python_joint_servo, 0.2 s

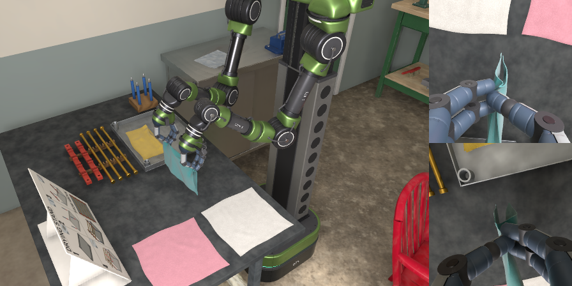R joints -18 14 111 -17 -87 -158, 564 -95 982, 1 0 -100, -99 15 -1, 0, tips 0 6 140, 12 9 145, -12 15 145. L joints -16 13 112 -10 -86 -167, 564 104 981, 0 0 -100, 100 0 0, 0, tips 0 -6 140, 12 -15 146, -12 -10 144. Torso joints 654. Base. Camera 1113 1041 1918, -46 -65 -61, -82 57 0
right.servo_j([-0.322, 0.247, 1.930, -0.297, -1.527, -2.757])
right.gripper.move(0.000)
right.move_thumb(0.000, 0.006, 0.140)
right.move_index(0.012, 0.009, 0.145)
right.move_middle(-0.012, 0.015, 0.145)
left.servo_j([-0.277, 0.234, 1.949, -0.176, -1.498, -2.919])
left.gripper.move(0.000)
left.move_thumb(0.000, -0.006, 0.140)
left.move_index(0.012, -0.015, 0.146)
left.move_middle(-0.012, -0.010, 0.144)
torso.move(0.654)
base.move(0.000, 0.000, 0.000)

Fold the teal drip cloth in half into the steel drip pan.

right.servo_j([-0.367, 0.144, 2.083, -0.338, -1.600, -2.723])
right.move_thumb(0.000, 0.019, 0.131)
right.move_index(0.012, -0.006, 0.137)
right.move_middle(-0.012, 0.002, 0.139)
left.servo_j([-0.312, 0.124, 2.108, -0.191, -1.552, -2.907])
left.move_thumb(0.000, -0.018, 0.132)
left.move_index(0.012, 0.003, 0.138)
left.move_middle(-0.012, 0.001, 0.139)
